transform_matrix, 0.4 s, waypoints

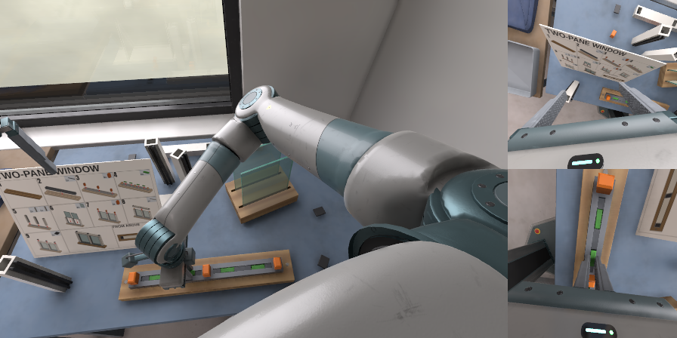R 366 37 58, 0 -1 -100, 91 -41 0, 11. L 610 252 374, 0 0 -100, 0 -100 0, 128. Base. Head -30 54. Camera 120 -35 805, 51 -30 -81, -50 -87 0
right matrix: 0.409 0.913 -0.002 0.366 0.913 -0.409 -0.007 0.037 -0.007 0.001 -1.000 0.058; gripper: 0.011
left matrix: 1.000 0.001 -0.002 0.610 0.001 -1.000 -0.001 0.252 -0.002 0.001 -1.000 0.374; gripper: 0.128
base: 0.000 0.000 0.000
head: -0.525 0.942

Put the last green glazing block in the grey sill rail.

right matrix: 0.417 0.909 -0.002 0.365 0.909 -0.417 -0.008 0.037 -0.008 0.001 -1.000 0.057; gripper: 0.026
